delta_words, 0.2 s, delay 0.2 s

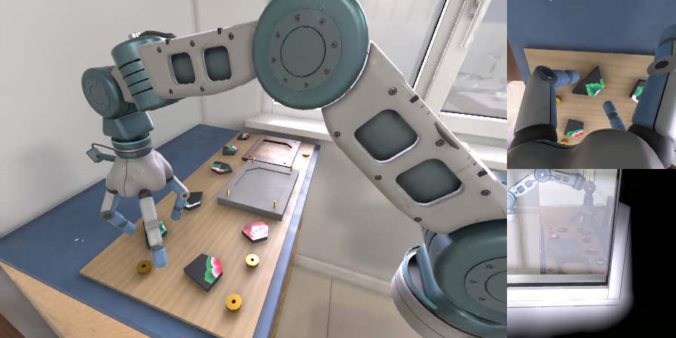R -198 345 357, 0 100 -1, 88 0 47, 69, tips 0 -41 158, 124 0 138, 0 46 158, -124 0 138. Base. Camera 393, 2 51 86, 100 -4 0

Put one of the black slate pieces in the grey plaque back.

R right 0 tipaway 0 close 19t500508499i499500501m500487498r501500501 B500500500
